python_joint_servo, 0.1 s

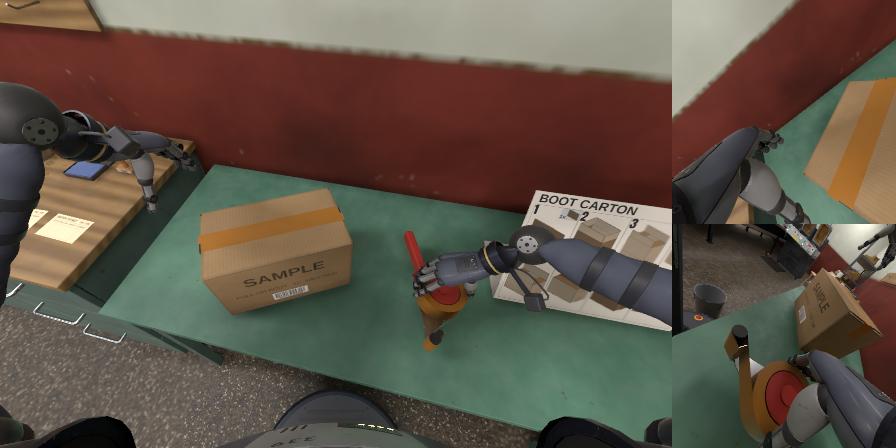R joints 41 69 -70 107 102 -49 -66, 391 -255 855, 0 0 -100, 6 100 0, 96, tips 15 -15 122, 22 109 123, 4 104 126, -12 100 122, -28 100 105. L joints 35 54 -10 119 60 -94 18, 503 314 1102, 0 0 -100, -97 24 0, 96, tips 15 12 123, 21 -105 124, 4 -106 125, -13 -107 122, -28 -105 102. Torso joints 758. Base. Head 0 52. Camera 126 -1 1463, 62 0 -79, 0 -100 0
right.servo_j([0.715, 1.211, -1.215, 1.872, 1.777, -0.862, -1.151])
right.gripper.move(0.096)
right.move_thumb(0.015, -0.015, 0.122)
right.move_index(0.022, 0.109, 0.123)
right.move_middle(0.004, 0.104, 0.126)
right.move_ring(-0.012, 0.100, 0.122)
right.move_little(-0.028, 0.100, 0.105)
left.servo_j([0.604, 0.935, -0.167, 2.071, 1.054, -1.643, 0.319])
left.gripper.move(0.096)
left.move_thumb(0.015, 0.012, 0.123)
left.move_index(0.021, -0.105, 0.124)
left.move_middle(0.004, -0.106, 0.125)
left.move_ring(-0.013, -0.107, 0.122)
left.move_little(-0.028, -0.105, 0.102)
torso.move(0.758)
base.move(0.000, 0.000, 0.000)
head.move(0.000, 0.908)

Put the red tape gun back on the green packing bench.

right.servo_j([0.717, 1.205, -1.208, 1.860, 1.705, -0.771, -0.950])
right.gripper.move(0.092)
right.move_thumb(0.013, 0.018, 0.126)
right.move_index(0.021, 0.087, 0.129)
right.move_middle(0.005, 0.092, 0.127)
right.move_ring(-0.012, 0.096, 0.123)
right.move_little(-0.028, 0.101, 0.104)
left.servo_j([0.603, 0.936, -0.166, 2.072, 1.054, -1.642, 0.319])
left.move_index(0.022, -0.106, 0.124)
left.move_middle(0.004, -0.107, 0.125)
head.move(0.002, 0.906)
